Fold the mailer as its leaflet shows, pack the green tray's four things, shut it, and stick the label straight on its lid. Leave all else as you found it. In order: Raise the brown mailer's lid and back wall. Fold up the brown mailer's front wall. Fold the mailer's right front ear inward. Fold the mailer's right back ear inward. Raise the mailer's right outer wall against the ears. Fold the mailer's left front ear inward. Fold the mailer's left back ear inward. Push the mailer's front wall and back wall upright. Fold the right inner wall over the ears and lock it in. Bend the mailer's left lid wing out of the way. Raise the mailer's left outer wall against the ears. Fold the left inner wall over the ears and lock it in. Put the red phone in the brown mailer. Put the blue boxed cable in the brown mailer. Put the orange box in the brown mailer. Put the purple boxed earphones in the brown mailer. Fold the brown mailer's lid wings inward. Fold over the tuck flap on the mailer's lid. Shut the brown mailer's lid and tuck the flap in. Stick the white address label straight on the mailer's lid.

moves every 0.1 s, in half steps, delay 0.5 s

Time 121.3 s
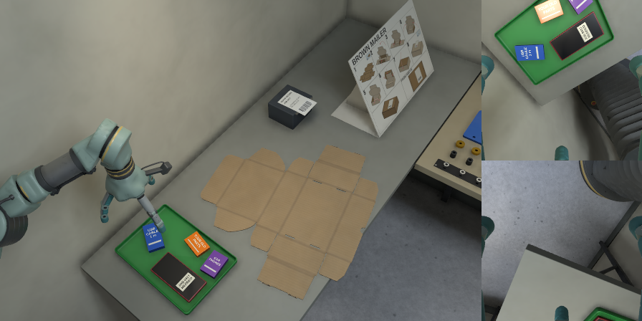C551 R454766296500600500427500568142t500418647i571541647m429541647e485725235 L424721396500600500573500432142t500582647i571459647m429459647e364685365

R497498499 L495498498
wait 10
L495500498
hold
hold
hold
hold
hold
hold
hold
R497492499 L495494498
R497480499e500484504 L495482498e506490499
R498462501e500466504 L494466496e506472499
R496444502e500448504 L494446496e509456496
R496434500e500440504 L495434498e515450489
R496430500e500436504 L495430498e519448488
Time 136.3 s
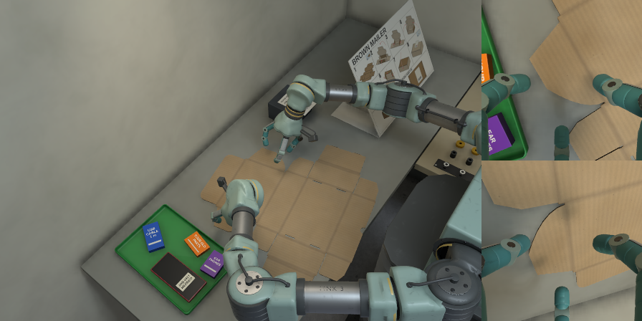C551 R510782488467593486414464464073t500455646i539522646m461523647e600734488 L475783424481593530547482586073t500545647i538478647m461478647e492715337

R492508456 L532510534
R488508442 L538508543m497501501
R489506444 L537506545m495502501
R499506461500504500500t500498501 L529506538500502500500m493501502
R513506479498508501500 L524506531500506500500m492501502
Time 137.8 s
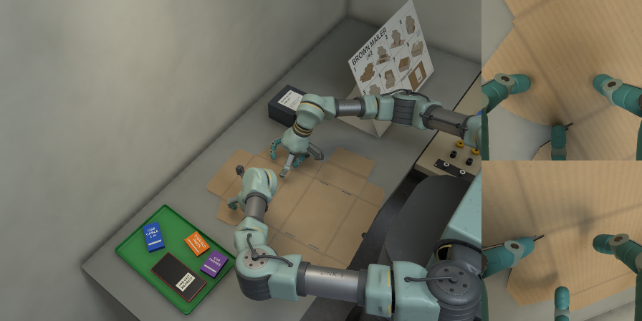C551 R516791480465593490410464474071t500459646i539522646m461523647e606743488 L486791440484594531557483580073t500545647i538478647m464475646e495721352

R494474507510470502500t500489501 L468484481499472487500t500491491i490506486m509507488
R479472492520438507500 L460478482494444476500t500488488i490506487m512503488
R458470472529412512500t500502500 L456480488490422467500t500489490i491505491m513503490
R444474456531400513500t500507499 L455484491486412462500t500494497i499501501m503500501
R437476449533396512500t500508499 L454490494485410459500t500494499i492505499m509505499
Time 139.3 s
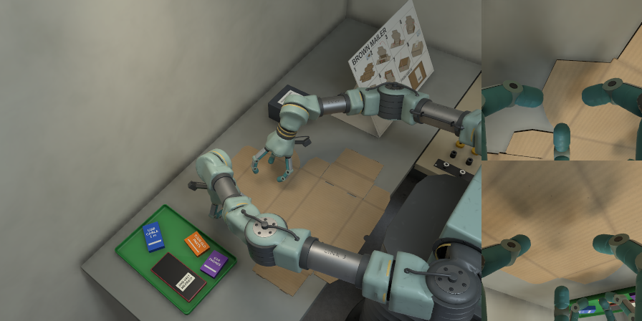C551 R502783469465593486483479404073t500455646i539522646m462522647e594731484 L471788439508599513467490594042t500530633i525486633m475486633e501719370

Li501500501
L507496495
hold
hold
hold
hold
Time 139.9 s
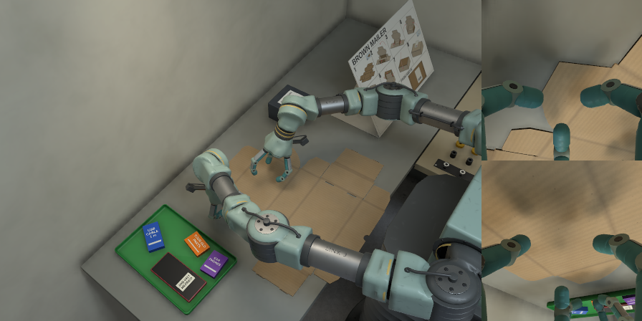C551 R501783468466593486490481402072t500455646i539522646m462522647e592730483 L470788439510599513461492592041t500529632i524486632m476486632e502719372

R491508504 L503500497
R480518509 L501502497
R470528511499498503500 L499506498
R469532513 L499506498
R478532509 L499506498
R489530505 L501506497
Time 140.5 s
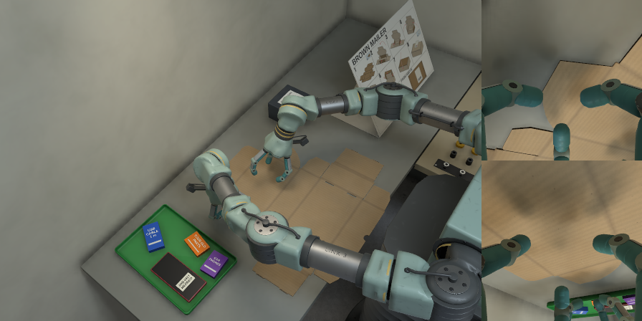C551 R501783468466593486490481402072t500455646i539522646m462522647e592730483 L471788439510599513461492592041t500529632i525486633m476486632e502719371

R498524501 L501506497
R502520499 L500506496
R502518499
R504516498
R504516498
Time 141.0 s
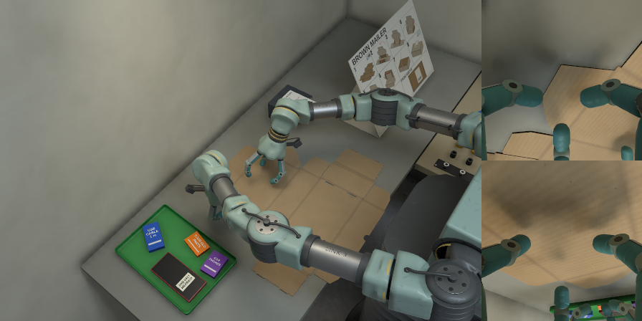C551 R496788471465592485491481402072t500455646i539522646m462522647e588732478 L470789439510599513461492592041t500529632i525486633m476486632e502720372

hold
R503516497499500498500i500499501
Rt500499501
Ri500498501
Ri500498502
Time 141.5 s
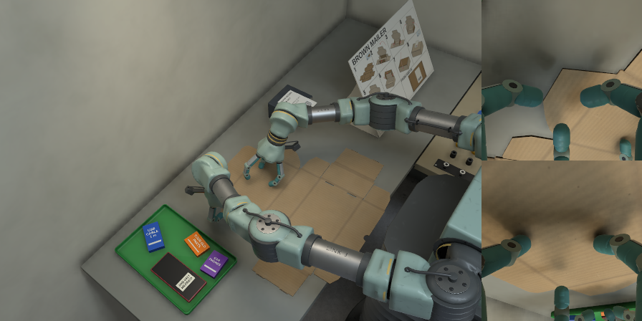C551 R495792471464592485491481402072t500456646i539523646m462522647e587734477 L469790439510599513461492592041t500529632i525486633m476486632e503721373

R503518497i500497502 L504510500500498500500
R504524498t500498501 L505532502498496501500
R504530498 L508548503
R504534498 L509548505
R504536498500498500500i500497501 L506534504
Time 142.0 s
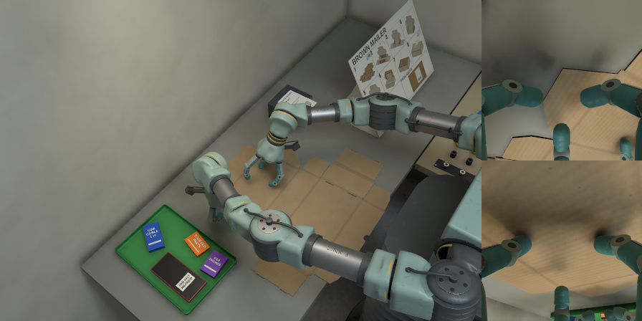C551 R495792471465593486491482402072t500457646i538524646m462522647e586733476 L469790439510599513461492592041t500529632i525486633m476486632e503721373

R504538498i501496501 L503520503
R504536498498500501500 L504508505
Rt500497501 L509508511
Ri502494502 L513506516
L518506521
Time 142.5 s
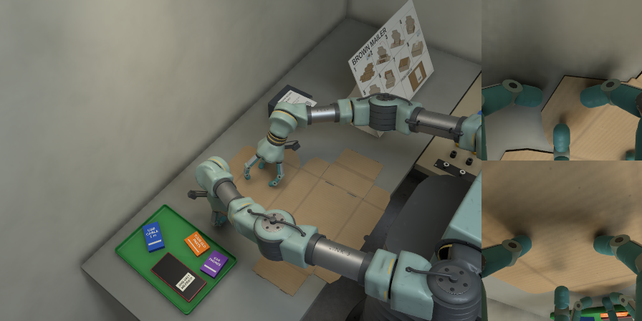C551 R495792471465593485492481402072t500457646i538524646m462522647e586733476 L470797439509599512460493591041t500529632i525486633m476486632e505724376

Rt500497502i502494502 L517506519i500500502
hold
Rt500496502i502493502 L508502508505500496500
R502538499498500501500i503493502 L507494506509500492500i499501502
Rt500496501 L506484504514500487500i498501502
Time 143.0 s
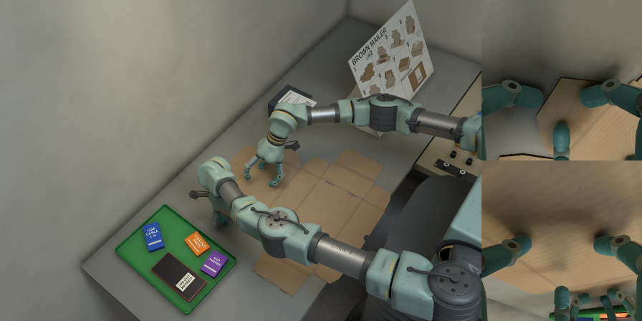C551 R495792471465593486492482402072t500457646i538524646m462522647e585733475 L471798441508599512460493591041t500529632i525486631m476486632e507725379

R502538499i503493502 L506476504518500486500i497501502
L507472506520500485500i496502501
Ri503492502 L506468508520500485500i494503499
L509464511520502485500i493503498
Rt500496501 L511462515520502485500i491504496
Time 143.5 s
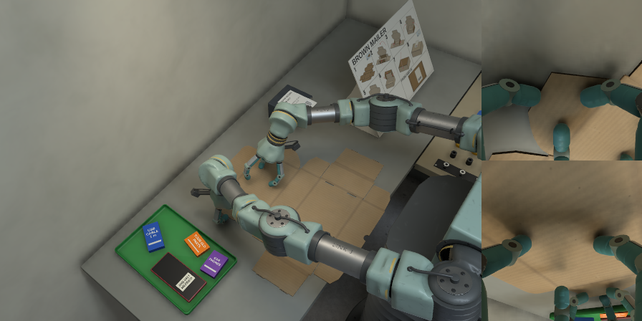C551 R495792471466593486492482402072t500456647i538523647m462522647e585733475 L472797442510599514459491591043t500529632i527484633m476486632e508725380

Rt500496501 L515462520520502485500
Ri504492501 L519464524520500485500i488506494
L522466527520500485500i487507494
L527468532520500485500i485509493
L530474535520502485500i485509494
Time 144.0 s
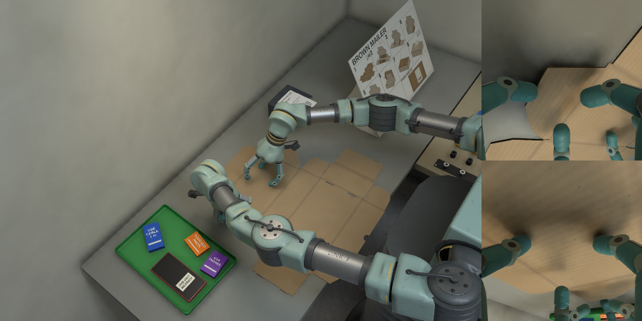C551 R495792471466593486492482402072t500456647i538523647m462522647e585733475 L473792443518595526458484589045t500529632i531482636m476486632e504725373

L532482539519502483500i487508496
L524506520517492484500t500503501i496502501m497498501
Rt500498501 L511536489513472484500t500503500i502498504
Rt500497501 L499554461508460488500t500498499i504498506m502501499
L492554456508458492500t500493498i502498506m508505497
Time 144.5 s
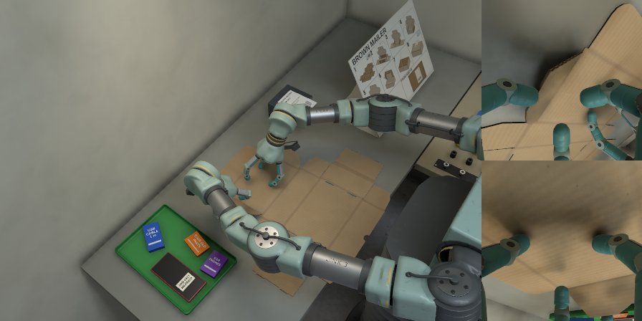C551 R495792471466593486491482402072t500455647i538522646m462522647e585733475 L474784445526589537456477587042t500528632i526485630m476486632e502724369

R514524496i504492502 L485532465506468499500t500488496i493504498m514508493
R529500487 L487524475504480498500t500486493i485508490m518511488
R537488484i505492502 L489516485499488498500t500484492i482511486m519511487
R534488488i507494501 Lt500488495i486508490m514508492
Ri508498500 Lt500491498i488507494m505503501
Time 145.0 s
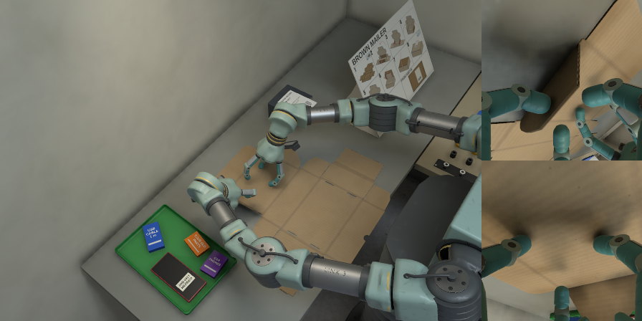C551 R495792471466593486492482402072t500456646i538523646m462522647e585733475 L478787447529583547446474580038t500530632i518490629m474484633e500730362

Rt500503499i498503499m504498499 L506498493i489508494m501500504
R507494495t500508498i489502497m509495498 Lt500498500i492506496m496497506
Rt500513497i482498496m514492497 L504500498499500498500t500501501i496504498m493495507
Rt500500501i502505500m496502501 Lt500503502i498502499m491494507
Rt500496501 Lt500504502i500501499m492495504
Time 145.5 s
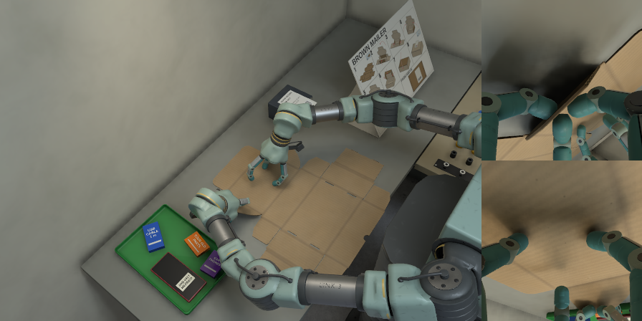C551 R499791469466593485492481402073t500453647i539515648m462522647e590734480 L475793443523582553433474570005t500514627i511492627m496499620e498735351

Lt500504502i500499500m494496503
Lt500504502i501499500m496497502
Ri501501500m499501500 Lt500499502i498500501m500500502
L504496500t500499502m500500501
L505496502i499500501
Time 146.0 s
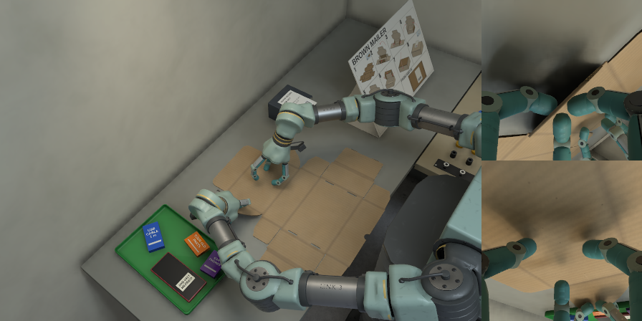C551 R499791469465593485492481402053t500462646i529516645m471517645e591734481 L475793442523582553433474570010t500515629i512493630m491495628e498735351

hold
Lm499500501
hold
hold
R534488483496494506500 Lt500499500i497501499m502501499
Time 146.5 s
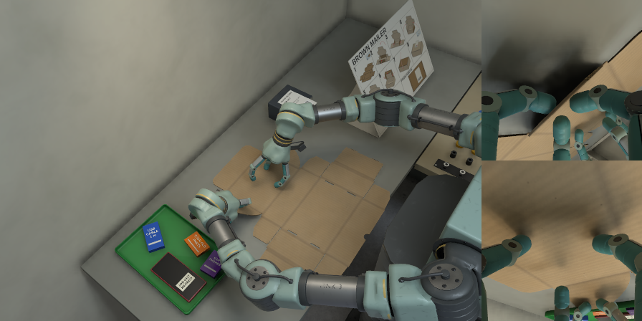C551 R499791469465593485492481402072t500456647i538522647m462522647e591734481 L475793442523582553433474570017t500517632i513492632m485492631e498735351

R569482468492488512500 Lt500498499i496502498m503501498
R604482454490482517500 Lt500496498i493504496m506503496
R625486447486480519500 Lt500493496i490506493m508504494
R634490441486480519500 Lt500492496i489507492m508505495
R635494438486478519500 Lt500492495i488508490m507504495
R634496437486478519500 Lt500491494i486509488m506504496
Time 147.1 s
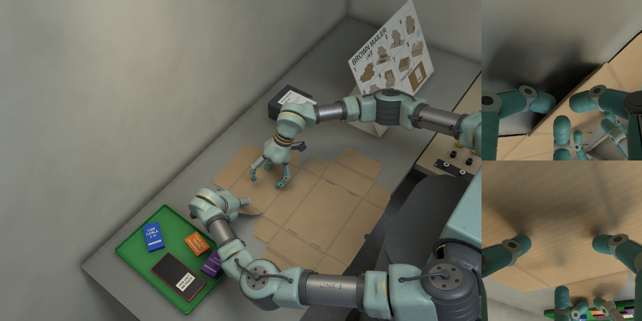C551 R501790467464592484494480402072t500456647i538522647m462522647e592734481 L475793442524582553433474570017t500517632i513492632m485492632e498735351

R634496437486478519500 Lt500490493i484510486m506503495
R635496438486478519500 Lt500490493i482511484m506503495
R635496438486478519500 Lt500490493i481512483m508504494
R627500442486478519500
R618504445486480519500 L501498497
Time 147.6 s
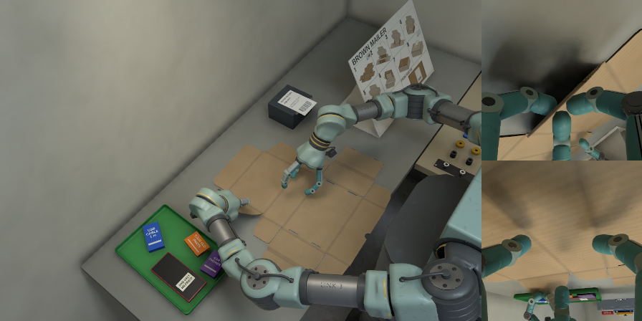C551 R525788457456585471509473404072t500456647i538522647m462522647e615743494 L475792442523582553433474570006t500514630i512492631m495497625e498735351

R600512455490484513500
R580518464
R552524478
R527524486
R510524493500500500500
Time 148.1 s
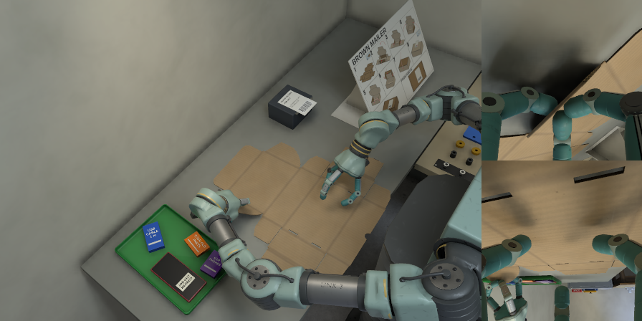C551 R551788445450576457527467410072t500456647i538522647m462522647e642750497 L475793442523582553433474570003t500511628i511493631m496498624e498735351

R505526496t500499500
R505528496i502499500
hold
R506524493t500496501i504497501
hold
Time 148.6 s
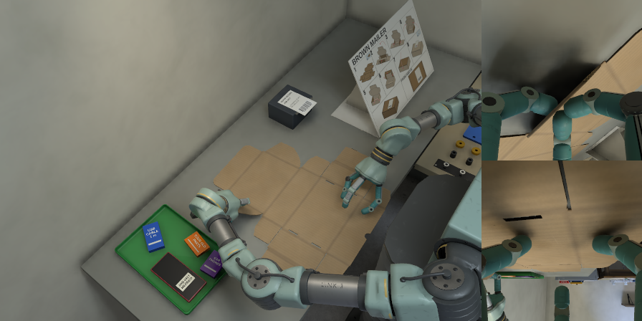C551 R563791439449571452534466412071t500457646i537522646m462522647e657753496 L475793442523582553433474570003t500511628i511493631m496498624e498735352

Rt500495502i506497502
Rt500494502i506496502
Ri507496502 L502492499503502503500
Rt500493502i508496502 L506478498512506508500
Rt500493502i509495502 L511464495521510515500
Rt500492502 L514450492528512521500
Ri510495501 L521440487534516525500
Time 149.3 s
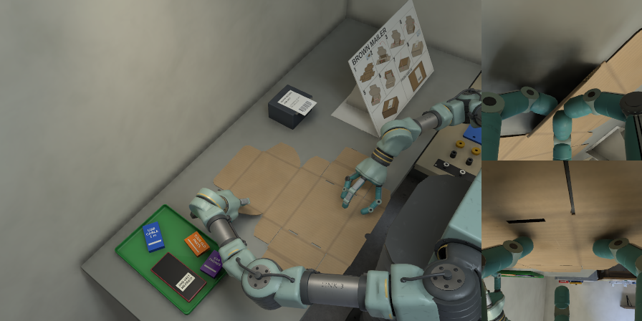C551 R563791440447571453535468412069t500459646i535525646m462522647e658753496 L475793442523582553433474570003t500511628i511493631m496498624e499735352

Rt500491502i511494501 L526432485540518527500e500520418
Ri512494501 L533428480542522528500e503522416
Ri513494501 L536430476540522528500e507522419
Rt500491501 L538434473537522530500
Rt500491501i514494501 L538440473530520531500
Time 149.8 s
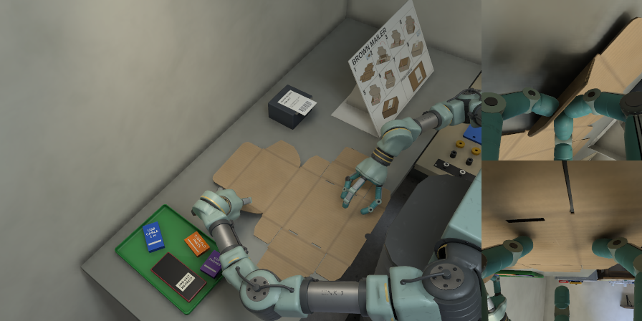C551 R563791440448571453535468412069t500458646i535524646m462522647e658753496 L477788442520577560440461570003t500511628i510494631m495499625e498736346

Rt500490501 L540444472524518531500
Ri515494500 L542450471520516531500m510503491
L543454469518516532500
Rt500490501i516494500 L542460467517520530500
L542466465518526527500
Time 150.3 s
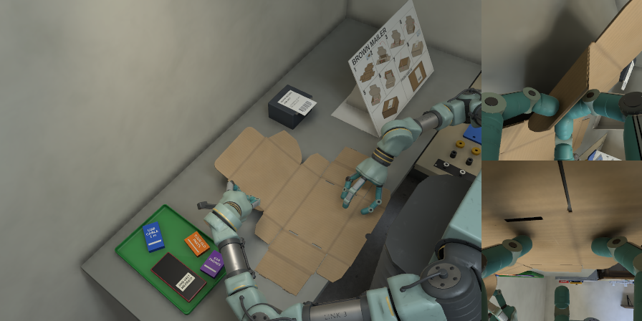C551 R563791439448571453535468412070t500457647i535523646m462522647e658753496 L483775438515563576460433563003t500510628i510494631m494499626e498740329

Ri517494501 L541470463518532527500
Rt500490501 L541474463516536528500
Ri517494501 L541478463515538531500t500493495
Rt500489501i518494501 L541482463511538532500
L543484462510538535500
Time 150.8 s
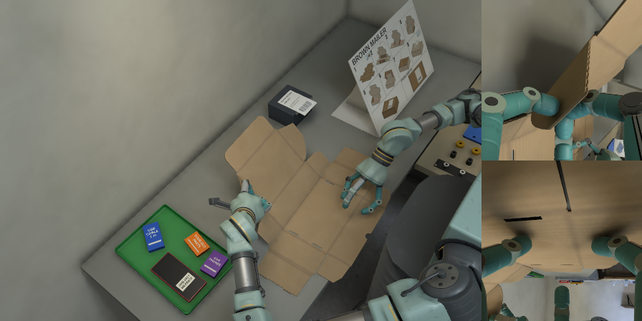C551 R563791439448571453534468412070t500457646i536522646m462522647e658753496 L490766432512555583484419556002t500509628i510494631m494499626e499739317

Ri519495501 L543488462509538537500
L545490463506536541500
Ri520495501 L545494463505536543500
L546498465504534546500
Ri521495501 L546500465508532549500
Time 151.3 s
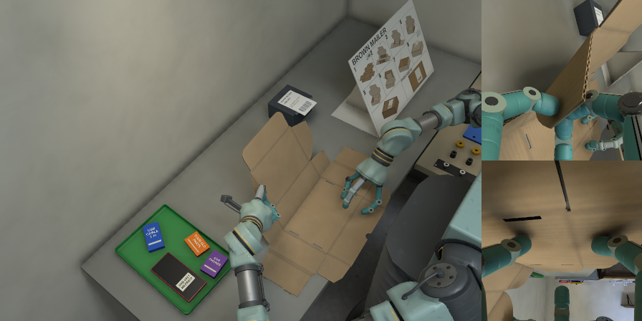C551 R563791439448571453534467412070t500456646i536522646m462522647e658753496 L498761425521550584515413548002t500509627i510495631m494499627e501738308

L547504467514532548500i482509484
L545508468518534547500
Rt500490502i522496501 L544512470519534544500
L540514472518534542500
Ri523496501 L539516475515532539500
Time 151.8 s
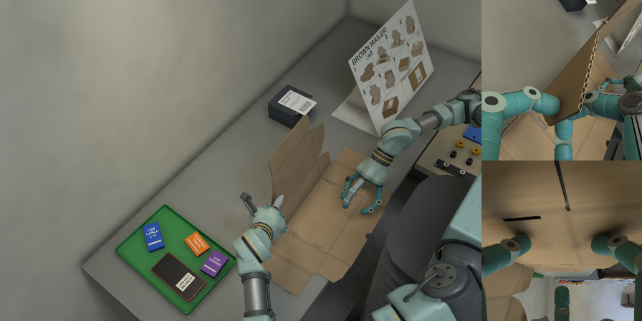C551 R563791439448571453534467412070t500456646i536522646m462522647e657753496 L507760417526553581549421536002t500509627i511495631m494499627e502735301

L537516480512530538500
L532516484510526533500
R514518507i524497500 L528514488508522529500
R532500525t500491501 L525512492506518524500
R542490532i525497500 L520510496503514518500
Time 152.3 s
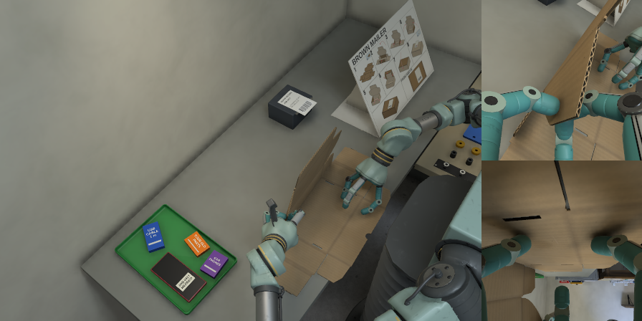C551 R563791439448571453534467412070t500456647i536522646m462522647e657753496 L514762411527551582577438514002t500509627i511495630m493499627e505734294

R537490530
Rt500496500
Rt500505499
Rt500507499i513496499 Li482508485
Rt500507499i511496498
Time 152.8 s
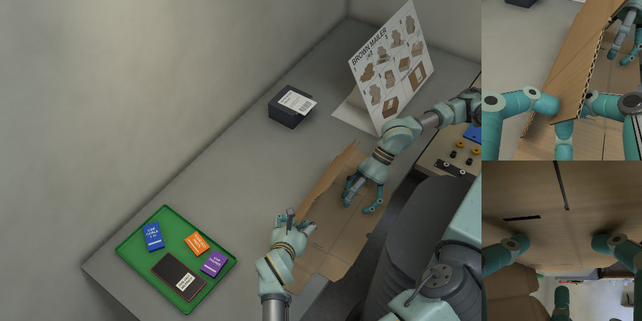C551 R565790440449572453534466412074t500454647i539521647m462522647e659752496 L520765407529551581589455497002t500509627i511495630m494499626e507734290

R503504503502500499500t500502500i508503499m502499497
R522498526506506489500t500505497i492501498m502498497 L502502499498500501500
R545490555511514474500t500505499i492502499m506496499 L504502498499502503500
R566484585514520461500t500516497i478493496m517490495 L505504496500502504500
R578484602515524454500t500524492i468485491m528484487 L505504496501504506500
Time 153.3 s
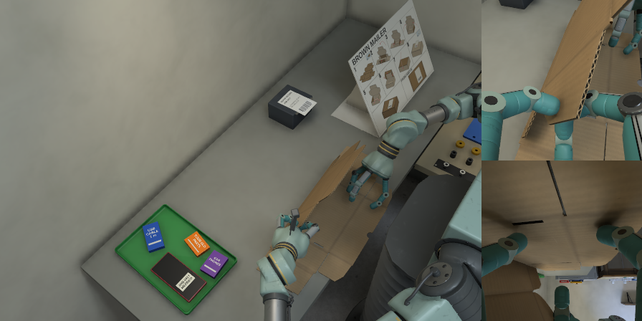C551 R568789443449572452533465413079t500453647i548520648m462522647e663749497 L521765407529552580591458494002t500509627i511495630m494499626e507734289

R575490605516524452500t500497498i497500498m495503499 L505504496
R566494600516526452500 L506504498501504506500
R544498583515536454500t500485503m481511506 L506504498
R520502568512550458500 L506504498501504506500t500493495i482507486
R496506547511562460500 L507506495501504506500
